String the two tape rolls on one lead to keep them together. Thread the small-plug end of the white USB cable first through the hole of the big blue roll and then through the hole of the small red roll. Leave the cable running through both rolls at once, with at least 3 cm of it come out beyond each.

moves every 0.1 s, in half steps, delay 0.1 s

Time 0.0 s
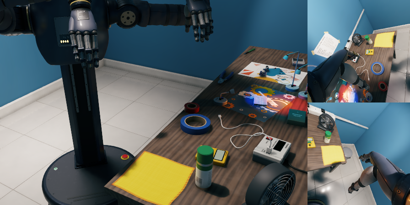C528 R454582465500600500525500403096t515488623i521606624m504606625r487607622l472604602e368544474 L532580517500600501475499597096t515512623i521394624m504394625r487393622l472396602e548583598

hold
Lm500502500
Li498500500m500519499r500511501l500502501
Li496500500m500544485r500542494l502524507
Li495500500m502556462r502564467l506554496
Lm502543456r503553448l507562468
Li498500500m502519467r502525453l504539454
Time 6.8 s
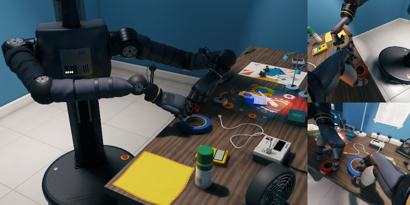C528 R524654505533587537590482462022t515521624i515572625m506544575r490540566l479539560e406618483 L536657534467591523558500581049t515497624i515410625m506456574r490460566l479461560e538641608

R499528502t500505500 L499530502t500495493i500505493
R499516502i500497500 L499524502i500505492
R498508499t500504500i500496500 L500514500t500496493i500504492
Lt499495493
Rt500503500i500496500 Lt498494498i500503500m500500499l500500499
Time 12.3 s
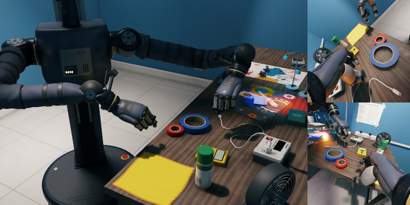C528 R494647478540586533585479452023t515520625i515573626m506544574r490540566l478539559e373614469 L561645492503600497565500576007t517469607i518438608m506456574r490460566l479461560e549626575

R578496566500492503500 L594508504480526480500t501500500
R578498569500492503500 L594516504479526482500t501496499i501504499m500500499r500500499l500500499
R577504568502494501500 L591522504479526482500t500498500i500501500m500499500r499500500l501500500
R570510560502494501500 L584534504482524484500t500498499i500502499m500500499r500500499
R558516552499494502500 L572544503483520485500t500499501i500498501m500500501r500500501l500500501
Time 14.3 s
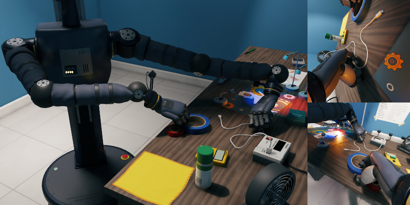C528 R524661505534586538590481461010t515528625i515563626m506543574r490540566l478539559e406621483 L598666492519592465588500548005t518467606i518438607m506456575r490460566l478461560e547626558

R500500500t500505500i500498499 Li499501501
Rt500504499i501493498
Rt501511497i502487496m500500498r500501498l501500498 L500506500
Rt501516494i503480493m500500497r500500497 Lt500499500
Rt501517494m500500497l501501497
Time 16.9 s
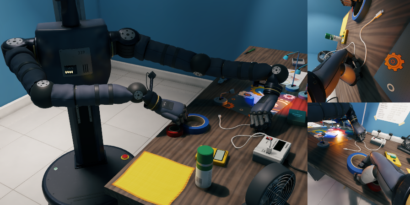C528 R524661505534586538590481461005t515531624i516557626m506545563r490542556l478541551e406621483 L598666492519592465588500548000t518460606i519449607m506456573r490460565l479461559e547626558

R500498500 L500504500m500500497r500500497l501500497
R498484499 L496490502502500501500m500500497r500500497
R498468496 L491472496502496501500m500500497r500500497l501500498
R492462494 L483454493503494502500t501491495i502508495m500500497r500500497l500500498
R487464491 L475444494504492505500t501494496i501506496m500500497l500500498
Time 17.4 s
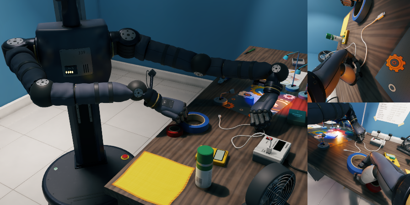C528 R524658505534586538590482461005t515531624i516557626m506545563r490542556l478541551e406619482 L597664492519592467587500549000t517459607i519448608m506456569r490460561l479461555e547626560

R487468488500502500500 L467442491504488505500t501495497i501505497m500500497r500499497l500500498
R485472487 L464444489505486506500m500500497l500499498e506496526
R483474485498502499500 L461442486504484508500m500499498e508490520
R480474483 L456438483503484510500r499499499l500499499
R475478480501502498500 L449434482505482511500r499498499l500499500
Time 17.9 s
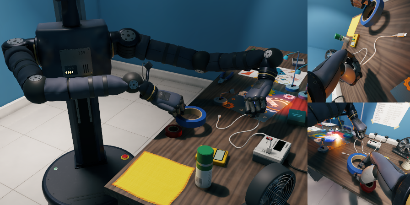C528 R520649501534586537590481460004t516532624i516557626m506545563r490542556l478541551e402614479 L588648489518595473581502559000t517459607i519448608m507456564r490459557l479460552e548625565

R470480476501502498500 L444432482506478512500
R465482470498504499500 L438432480506476512500l500499500
R459484465498504499500 L432432478507474515500
R451486459500504497500 L429432476505470516500
R445490453500504497500 L426436473504468518500
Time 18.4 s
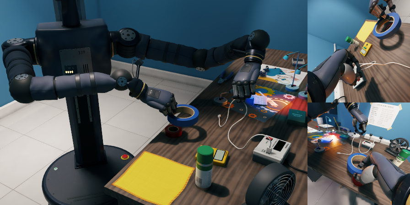C528 R511644494536586535588480457004t516532624i516557626m506545563r490542556l478541551e392611474 L572630484512598482566506575000t517459607i519448608m507455564r490458557l478459552e549623566

R443494449501506498500 L423440474503470520500
R440498449501506498500 L422442475503470520500
R442502451498504499500 L423446476501468518500
R446504451498504499500 L424452475501468518500
R455508457500506497500 L428458477500470517500t501494496i501506496m500500499
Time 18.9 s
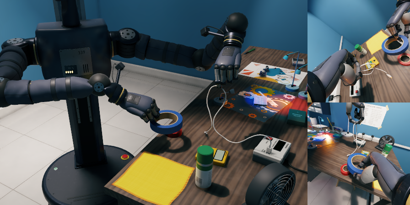C528 R496643480540586533586478453004t516532624i516557626m506545563r490542556l478541551e375612469 L551614477501599487539512591000t517459607i519448608m507455564r490458557l478459552e548621561

R461514465 L431460480497470518500t501495497i501505497l500500499
R470518470498504499500 L434466479497472518500t501494497
R478520476 L437470481498474516500t501493496i501506496r500499499
R484524481500504500500 L441474482497476515500t501494497
R490524483 L446478483495476514500t501495497i501505497
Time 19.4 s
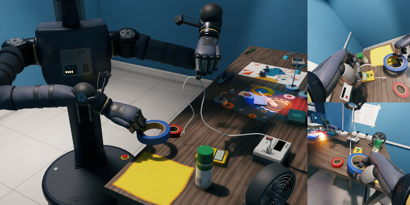C528 R486647470542585531583477450004t516532624i516557626m506545563r490542556l478541551e365615468 L532604471489598484511517598000t517459607i519448608m507455563r490457556l478459551e546620553

R494524488498502499500 L447480484496478512500
R497524490498502499500 L451482486497480510500
R499524494 L455486487497480510500l501500501
R502524497498502499500 L459488488496482509500
R506524499 L464490491497484508500m500500501
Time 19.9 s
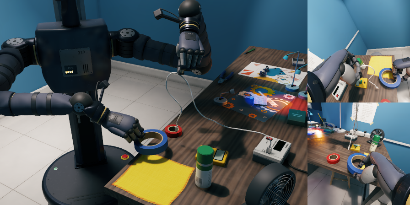C528 R485654467543585530582476448004t516532624i516557626m506545563r490542556l478541551e363619468 L517598466483596477488521597000t517460607i519448608m507455563r490457556l478459551e544619547

R506520499501502498500 L470492493498488506500
L482496494498494503500e497496493
Le504496505
hold
hold
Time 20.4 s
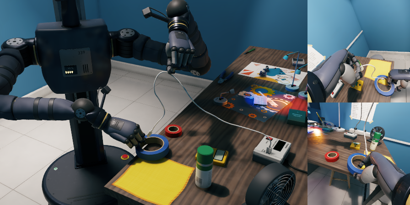C528 R486658467544585529581476447004t516532624i516557626m506545563r490542556l478541551e364622469 L511597464481595474478522595000t517460607i519448608m507455564r490457556l478459551e543618544

hold
hold
hold
R500500500
hold
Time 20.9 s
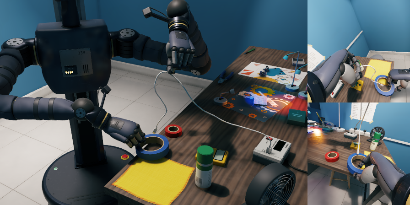C528 R486658467544585529581476447004t516532624i516557626m506545563r490542556l478541551e364622469 L511597464481594474478522595000t517460607i519448608m507455564r490457556l478459551e543618544

hold
hold
hold
hold
hold
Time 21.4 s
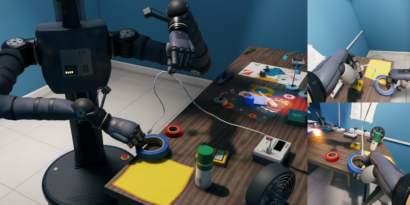C528 R486658467544585529581476447004t516532624i516557626m506545563r490542556l478541551e364622469 L511597464481595474478522595000t517460607i519448608m507455564r490457556l478459551e543618544

hold
hold
hold
hold
hold
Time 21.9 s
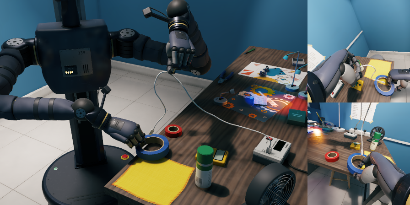C528 R486658467544585529581476447004t516532624i516557626m506545563r490542556l478541551e364622469 L511597464481595474478522595000t517460607i519448608m507455564r490457556l478459551e543618544

hold
hold
hold
hold
hold
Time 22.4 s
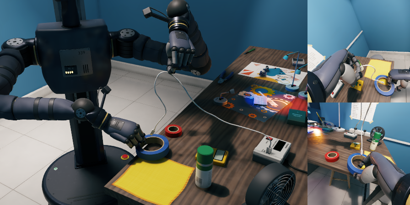C528 R486658467544585529581476447004t516532624i516557626m506545563r490542556l478541551e364622469 L511597464481595474478522595000t517460607i519448608m507455564r490457556l478459551e543618544

R486486505500498500500
R477472508500496500500
R486460505 L499502502
R505456504 L499510502
R517454500 L500530503502498501500
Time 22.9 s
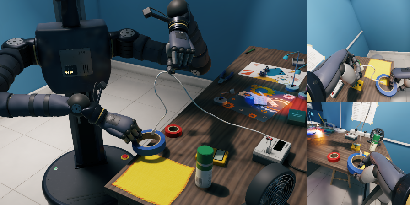C528 R483653468544585530582476448004t516532624i516557626m506545563r490542556l478541551e361619468 L511597464481595474478522595000t517460607i519448608m507455564r490457556l478459551e543619544

R527448497 L502548504503496500500
R530432497 L499542504507494497500
R528416498 L498530506511492498500
R513404509 L498520506511492498500
R500404520 L499516504511492498500
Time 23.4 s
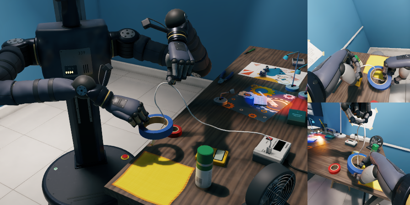C528 R490636467544585530582476448004t516532624i516557626m506545563r490542556l478541551e368610468 L511607465483596478474517595000t517460607i519448608m507455564r490457556l478459551e544622547

R508414526 L503516507510494500500
R528432533 L510518507507496500500
R551472535 L533528516506498499500
R564512534 L554540524
R570542533 L565552530504500501500
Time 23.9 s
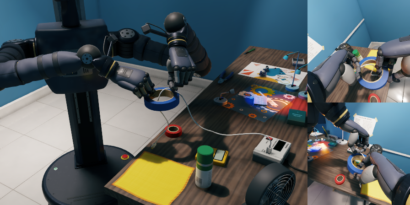C528 R496617475544585530582476448004t516532624i516557626m506545563r490542556l478541551e376598469 L514612468484598485469510595000t517460607i519448608m507455564r490457556l478459551e545623550

R570556533500500500500t500519494r500501499e566510518 L567560531
R567566531e562510520 L568566529503500502500
R563570529500498500500 L565572530504502501500t501494497
R558574525 L560576526504502501500
R552576523500500500500 L552576523504500501500t501495497m500500499
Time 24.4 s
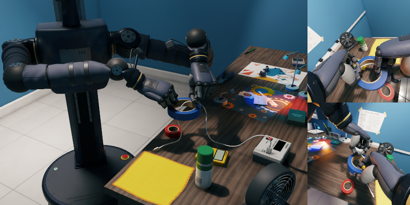C528 R515633484543585531583477449004t516532624i516558626m506545563r490543556l478541551e393602475 L533629476483598488470506595000t517460607i519448608m507455564r490457556l478459551e549625573

R544574522 L545574520504500501500
R536568519 L537570517504500501500
R529560511500500500500 L529562514504500501500
R523552509 L522554511503500502500
R519542509t501518494i503480492e521532518 L519542509502500501500m500500501
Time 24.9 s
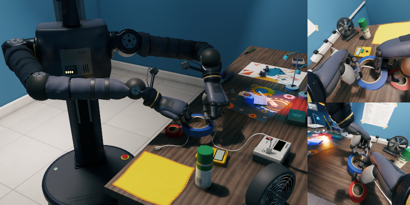C528 R526652489542585531583478449004t516532624i516558626m506545563r490543556l478541551e405613481 L544649482482598493470502596000t517460607i519448608m507455563r490457556l478459551e550620587

R513532507499500502500e514528515 L513532507503500500500r500501500
R506516502t500512496i502488495m500500502r500499502l500500501 L506518505t501498498i501502498m500500502r500501502l500500501
Rt500501499i501502499m500500504r500498506l500499503 L502506501500500500500t500503499i499495499m500501507r500501504l500501503
Rt499493500i499511499m500499509r500499506l501498507 Lt500507499i499491499m500501509r500501505l500501505
Rt499491500i499512499m500499505r500498508 Lt500508501i499491500m500501508r500501504l500501504
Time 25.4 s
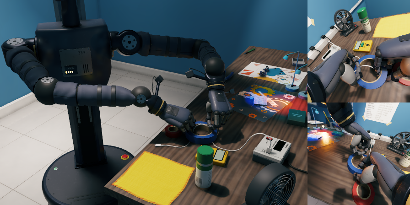C528 R530660490541586531584478450005t516532624i516559626m506545565r490542558l478541552e409618485 L548657483481598494471500596000t518460606i519448608m507456566r490458558l478459552e550619589

Rt499491500i499512499m500500503r500499505 Lt500506500m499500505
Rt500496500i500505500m500500502l500500502 Lt500502500r500500502l500500502
Rr500500502l500500502 Lr500500502
Rt500501500i500499501r500500501 Lr500500502l501500502
Rm500500502 Lr500500502
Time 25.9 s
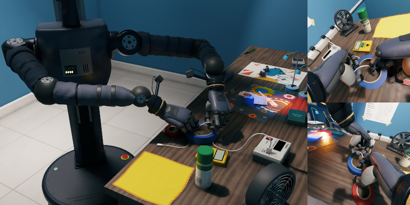C528 R530659490541586531584478450019t515523624i515571625m507544572r490540566l479539560e409618485 L548657483481598494471500596004t517467606i518439608m506457574r490459564l478460558e550619589

Ri500499500
Rm500500502 Lr500501501l500501501
Lr500501501
hold
R500500500 Ll501500500
Lr500500501
hold
R500498500 L500498500
R498488499 L506488502
R498476499 L514476505
R497468498 L521468508
R496464495t500495500i499505500 L524464508
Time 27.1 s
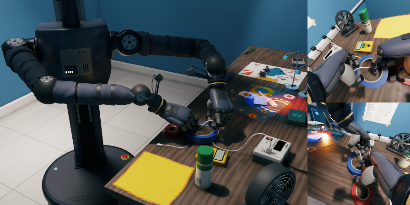C528 R529657490541586531584478450018t515524624i515570625m507544574r490540566l479539560e409617484 L549654484481598494470500596005t517467606i518439608m506457574r490460566l479461559e550618590

R487458493503506502500t500486500i499513500 L526456504500496500500
R476452495509512504500t500479500i500520500 L526446499501492498500
R468454497513518507500 L511444491501486498500
R461464499516522509500 L496450482501480498500
R459482502519524509500 L489460477502476497500
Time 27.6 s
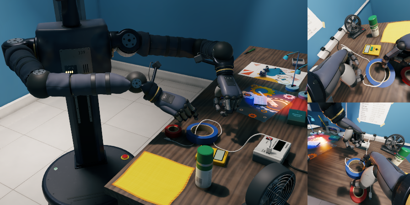C528 R525646489541585532579484442045t515506624i515588625m507544574r490540566l479539560e405610481 L555642484482598493465500594005t517467606i518439608m506457574r490460566l479461559e550619586

R459500502520524507500 L487468473502474497500
R463526503516522505500 L490480476502478497500
R472546502512516504500 L491488481502482497500
R484550501508508503500 L495494489500490497500
R494542501 L498498496498496499500
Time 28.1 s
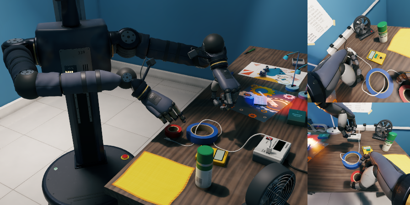C528 R515648489544582537566498425050t515502624i515591625m507544574r490540566l479539560e397610476 L553634478486599492446500584005t517467606i518439608m506457574r490460566l479461559e549624574

R499522502
hold
hold
R496516502
R495532504t500505500i500495500
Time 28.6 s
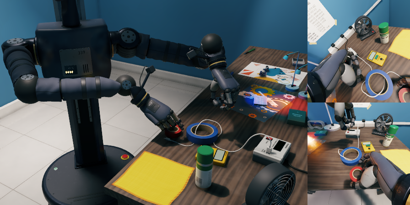C528 R514654490544582537565500424050t515502624i515591625m507544574r490540566l479539560e397613476 L553634477487599491444500583005t517467606i518439608m506457574r490460566l479461559e549624573

R496538502t500513500i500487500
R498534499t500513500e499538504
R498520499t500506500i500495500l500500499e499536504 L500498500
R500508500t500508500i500493500m500500497r500500497l500500498e502522504
Rt500509500i501491500l500500497e499510502
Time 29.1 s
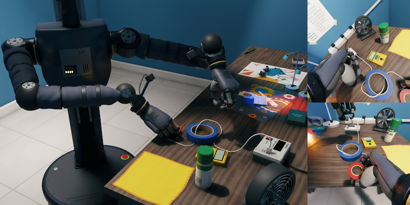C528 R513662490544582537565500424038t515510624i515582625m507544574r490540566l479539560e396620477 L553634477487599491444500583005t517467606i518439608m506457574r490460566l479461559e549624573

Rt500511499i501489499m500500497r500500497
Rt500513499i501487499m500500497r500500497l501501498
Rt500514499i501486499m500500497r500500497l501501498
Rt500515498i501485498m500500497r500500497l501501498
R500498500t500517498i501484498m500500497r500500497l500500498
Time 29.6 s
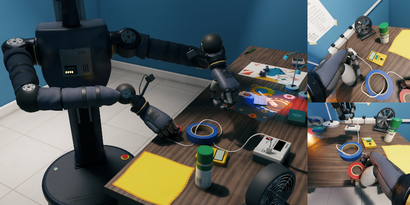C528 R513662490544582537565500424036t515511624i515581625m507544569r490540562l479540556e396621477 L553634477487599491444500583005t517467606i518439608m506457574r490460566l479461559e549624573

R500482500t500518498i501483498m500500497l500500498
R497460500
R493440500500502500500t501518498i501482498m500500497r500501498l500501498 L497500500
R482434494 L496500499501502498500
R452446485500502500500 L490504497502508497500
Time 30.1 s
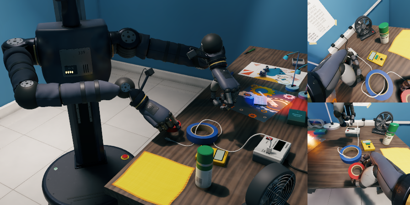C528 R513655490544582537565500424036t514511624i515581625m507544565r490540558l479541553e396617476 L553634477487599491444500583005t517467606i518439608m506457574r490460566l479461559e549624573

R418466473500502500500t502518498m500501498r499501499l500501498 L482508497504514495500
R400482467500504500500 L476510495504518495500
R396492466500504500500 L474510496504520495500
R397498468502504501500r500501499 L469514495503524492500
R401502470502504501500 L465518494503528490500
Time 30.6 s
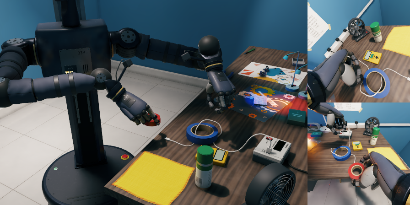C528 R492646483545582535562499422036t515511624i515581625m507545562r490542557l478542551e375612469 L548636476490599495456500590005t517467606i518439608m506457574r490460566l479461559e549625572

R413502474 L459520492504532488500
R428502477500502500500 L456520493504534488500
R444500482 L456520493502534487500
R455500487502502501500 L457520494502534487500
R463500490 L456520495501536488500
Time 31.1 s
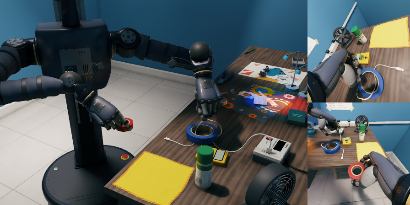C528 R470646476546582534560499420036t515511624i515581625m507545562r490542556l478542550e352613468 L537641475501600500484500599005t517467606i518439608m506457574r490460566l479461559e548628569

R468500489 L455522494499534487500
R470500490500500500500 L455528494499534487500
R470500490500502500500 L457532494499534487500
R473500490 L459542495498532489500
R476500492 L464548496497528490500
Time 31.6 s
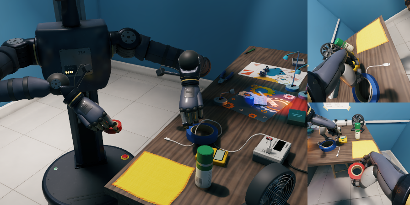C528 R460646473546582534558500419036t515511624i515581625m507545562r490542556l478542550e343613469 L526648473513599498518500598005t517467606i518439608m506457574r490460566l479461559e547631567

R484500495 L477550498497520493500
R491498499 L488544499498510496500
L496526499498504499500
R500500500
hold
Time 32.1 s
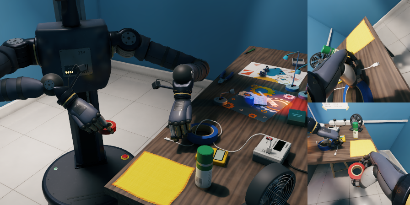C528 R457646472546582534558500419036t515511624i515581625m507545562r490542556l478542550e339612470 L520660472518598494534500594005t517467606i518439608m506457574r490460566l479461559e546635569

R500500500
L502502501
L503516500
L507532497
L504536498
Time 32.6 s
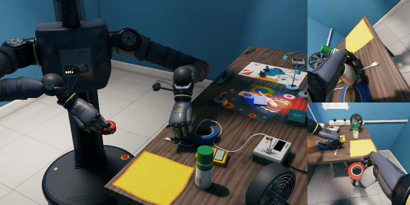C528 R457646472546582534558500419036t515511624i515581625m507545562r490542556l478542550e339612470 L521662472518598493533500594005t517467606i518439608m506457574r490460566l479461559e546635569

L500530500
L499516502
L500506500
hold
Lt500496500i500503501
Li500504501
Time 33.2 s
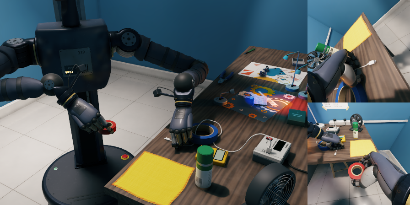C528 R457646472546582534558500419036t515511624i515581625m507545562r490542556l478542550e339612470 L521667472518598493533501594004t517467606i519439607m506457574r490460566l479461559e545637571

hold
Lt500498501i500504501
Li500504501
Lt500499500i500504501
Lt500498500i500505500
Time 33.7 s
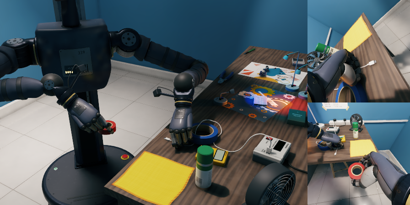C528 R457646472546582534558500419036t515511624i515581625m507545562r490542556l478542550e339612470 L521667471518598493533501594000t517463607i519443608m506457574r490460566l479461559e545637571

Lt500497500
Lt500496500i500504500
L500506503t500496500i500504500
Lt500496500
Lt500495499i500504499
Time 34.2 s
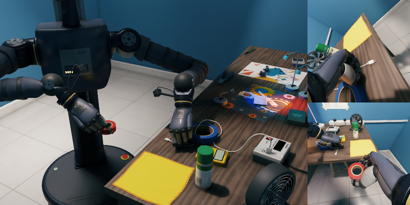C528 R457646472546582534558500419036t515511624i515581625m507545562r490542556l478542550e339612470 L521667471518598493533501594000t517460607i519447608m506457574r490460566l479461559e545637571

Lt500498498i500502499
Rt500518498r500501500 Lt501495496i501506497m500500498r500500498l500500499
Lt502491494i502509495m500500497r500500497l500500497
Lt502490494i502510495l501500497
Lm500500497r500500497
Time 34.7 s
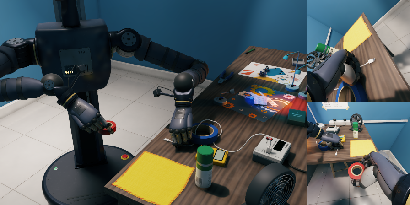C528 R457646472546582534558500419036t514511624i515581625m507545562r490543556l478542550e339612470 L521667471518598493533501594000t517459607i519447608m506457572r490460565l479461558e545637571

Lm501500497r500500497l501499498
Lm501500497l500500498
Lm500500497r500500497l500500498
Lm500500497l500500498
Lm500500497r500499497l500499498
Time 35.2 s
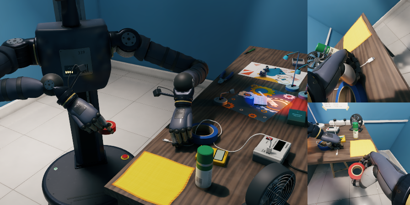C528 R457646472546582534558500419036t513511624i515581625m507545562r490543556l478542550e339612470 L521667472518598493533501594000t517459607i519447608m507457568r490460561l479460555e545637571

L502506501m500500497l500499498
Lr500499498l500499498
Lm500499498r500499498
Rt502518498 Ll500499499
Lm500499499
Lm500499499r499499499
hold
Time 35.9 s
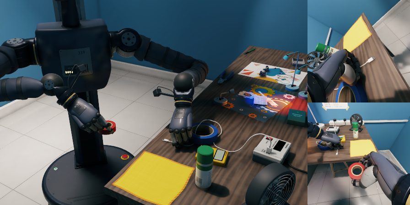C528 R457646472546582534558500419036t514511624i515581625m507545562r490543556l478542550e339612470 L521667472518598493533501594000t517459607i519447608m507455563r490458556l478458551e545637571

L502504501
L502488501502500501500
L504468501502498501500
L506450499502496504500
L507442497503496507500t501492495i501507496r500499499
L510436497503494510500t501495497i501504498
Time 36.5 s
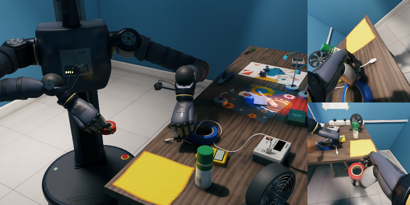C528 R457646472546582534558500419036t514511624i515581625m507545562r490543556l478542550e339612470 L522659472516599495532500595000t517460607i519448608m507455562r490458556l478458551e546635569

L512434497505490514500r500499500
L509436494505486516500m500500501
L503442492504482518500r500500501
L484466491502476514500
L465492490500472507500
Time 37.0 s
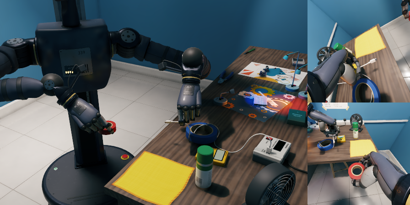C528 R457646472546582534558500419036t514511624i515581625m507545562r490543556l478542550e339612470 L523643470502600499519500598000t518460607i519448608m507455563r490457556l478458551e546632562

L457516488500470503500
L455530490502470501500
L459544492500470500500t501494496i501505497
Rt503518498 L463552493500470500500
L469562495500472500500
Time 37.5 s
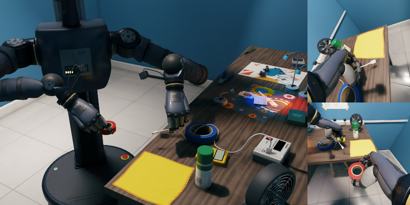C528 R457646472546582534558500419036t514511624i515581625m507545562r490543556l478542550e339612470 L512650467500600500490500600000t518460607i520448608m507455563r490457557l478458551e543636557

L475566494500476500500t500494497
L482560497500486500500
L491546499500494500500i500504497
L496526499t500498497i500501498m500501503r500501502l500501501
Lt500503499i499496499m500500506r500501503l501502505
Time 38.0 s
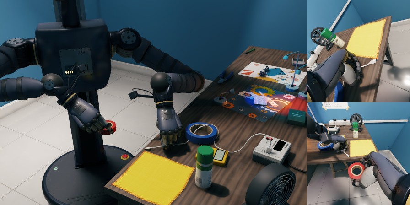C528 R457646472546582534558500419036t515511624i515581625m507545562r490543556l478542550e339612470 L507665466500600500475500597000t518460607i520447608m507455563r490457557l478458551e539644556

L500500500t500507500i499492500m500502508r500501505l500501505
Lt500508500i498491501m500501508r500501504l501501504
Li499495500l500500502
Lt500502500i499498500r500500502l500500502
Lr500500502l500500502
